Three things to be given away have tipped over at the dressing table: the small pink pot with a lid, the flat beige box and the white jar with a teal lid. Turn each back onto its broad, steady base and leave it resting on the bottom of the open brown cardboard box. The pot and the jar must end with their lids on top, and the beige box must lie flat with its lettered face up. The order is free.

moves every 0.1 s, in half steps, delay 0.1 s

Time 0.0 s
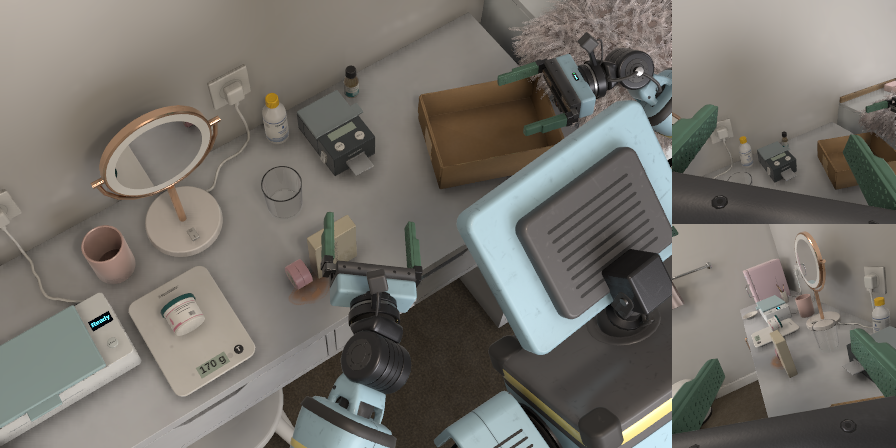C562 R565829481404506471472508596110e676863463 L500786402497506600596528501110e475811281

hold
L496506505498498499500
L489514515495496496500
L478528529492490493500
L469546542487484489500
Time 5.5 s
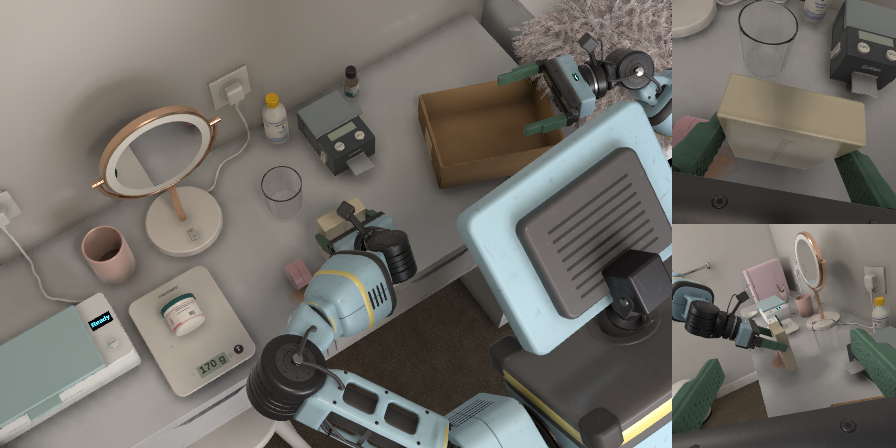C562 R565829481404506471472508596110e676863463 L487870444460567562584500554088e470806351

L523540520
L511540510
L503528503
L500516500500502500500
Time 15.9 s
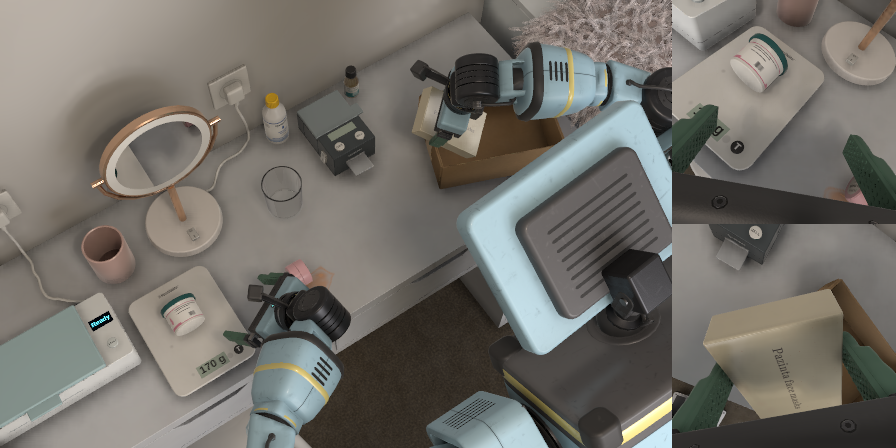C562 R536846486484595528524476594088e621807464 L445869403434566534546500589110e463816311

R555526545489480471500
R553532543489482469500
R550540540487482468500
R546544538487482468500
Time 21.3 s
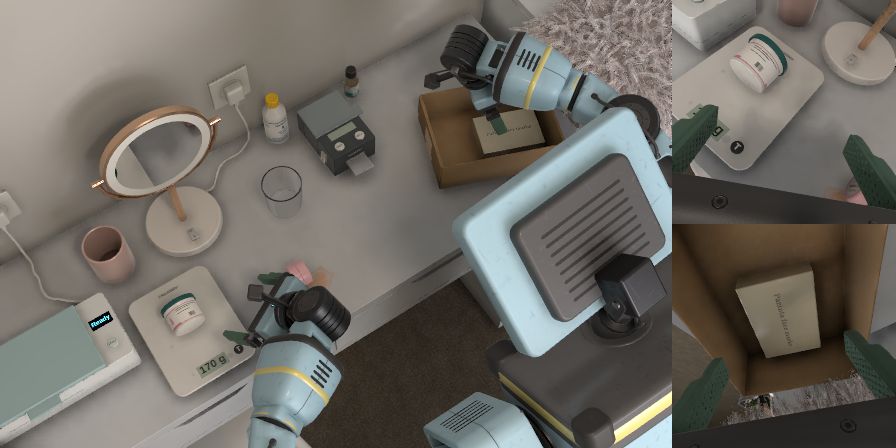C562 R564870507535593507479500598101e610822462 L445869404434566534546500589110e463821311

Re503518505 Le499530497
Re503518505 Le499532497
Re502518507 Le498532499
Re501518504 Le498532499
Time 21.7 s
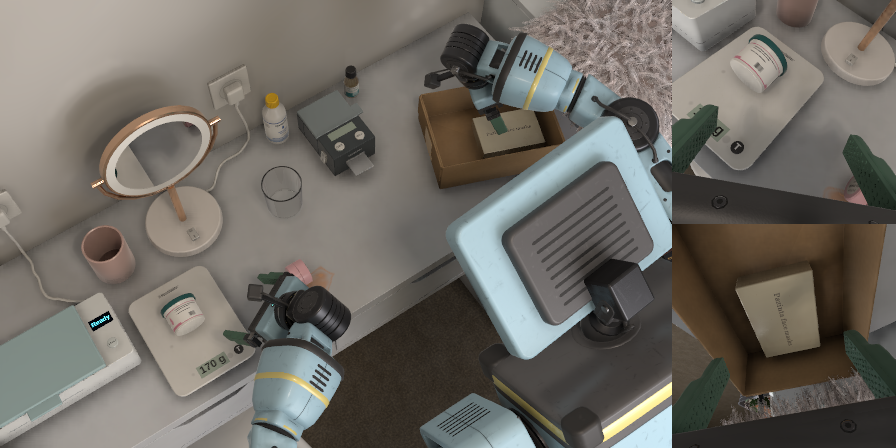C562 R564870507535593507479500598101e610826463 L445869403434567534546500589110e463827310

Re501520504 Le498532499
Re500522506 L500500500e497532501
R501500498e501518504 Le497528501
Re499512502 L497502501e499526504
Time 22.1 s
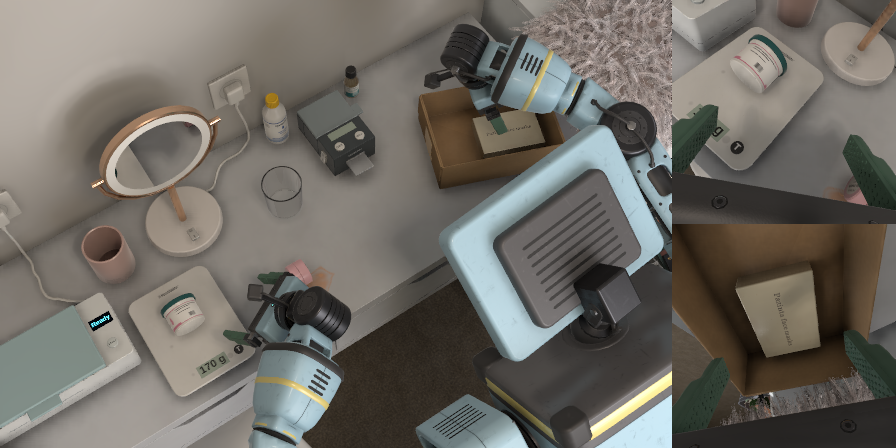C562 R564869507535593507479500598101e610830465 L445868404434567535546500589110e462835310

R500502500 Le499522504
Re498504499 L500502500e497518501
R500500500e498500499 Le499512502
hold
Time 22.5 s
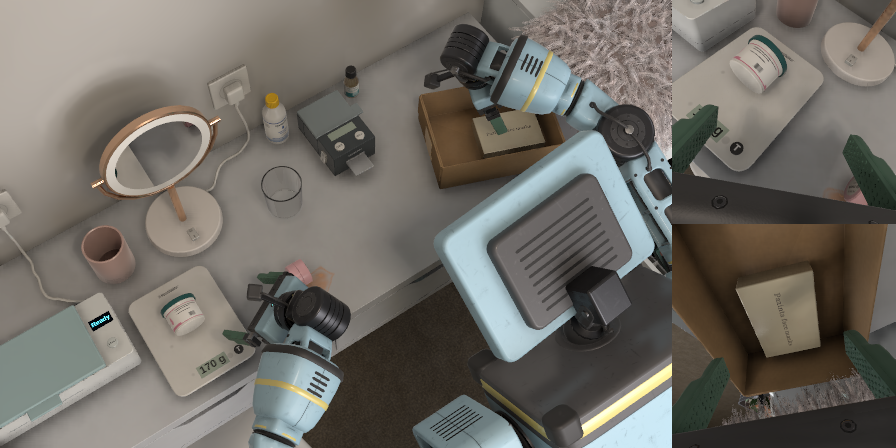C562 R564869507535593507479500598101e610832465 L445869403434566534546500589110e462839310

hold
hold
hold
hold
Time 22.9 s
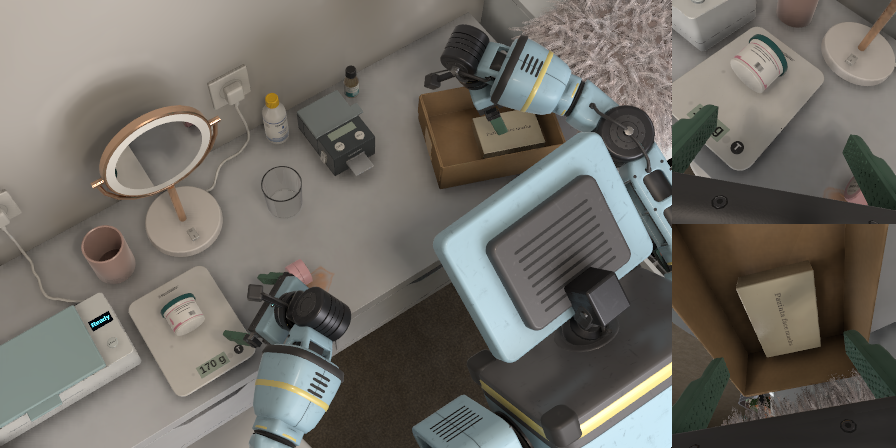C562 R564870507535593507479500598101e610832465 L445869403434566534546500589110e462840310

hold
R487498494498496506480 L500486500
R474496483496492511500 L500468500
R457492471492486516500 L500452500
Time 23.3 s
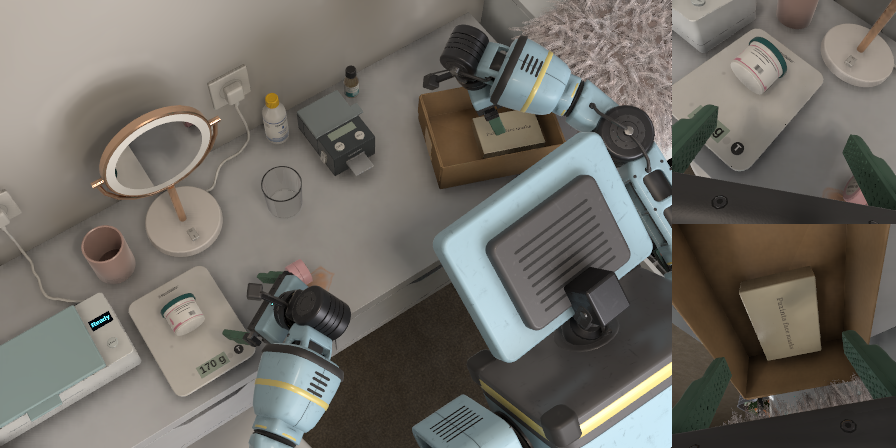C562 R562869506532594507477501597091e610832465 L445867403434566534546500589110e462840310

R440490463491482522500 L500442500
R428490455489480528500 L500448500
R424492450488480530500 L499464502
R422494449488480530500 L499482502
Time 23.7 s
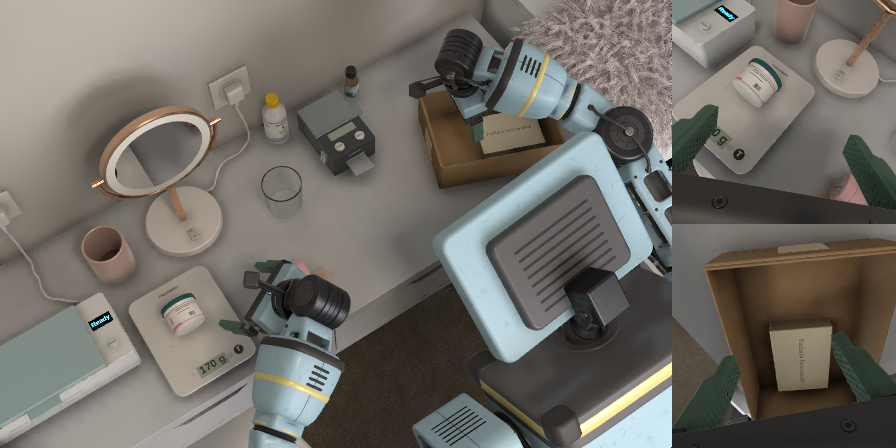C562 R548867497514599503464502593081e609831464 L445855403434567535546500589110e463835311

R419496446486482531500 L500494500
R418500443483484532500
R416502443485484533500
R414504440485486533500
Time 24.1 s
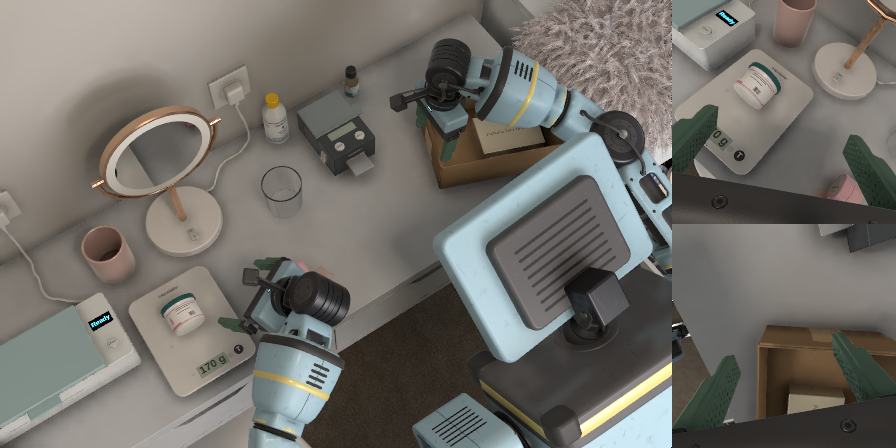C562 R532866486493600494452502588081e605833462 L445854403434567534546500589110e464834312

R415506438483488532500
R413510438481490532500
R415512438481492532500
R416514436480494534500
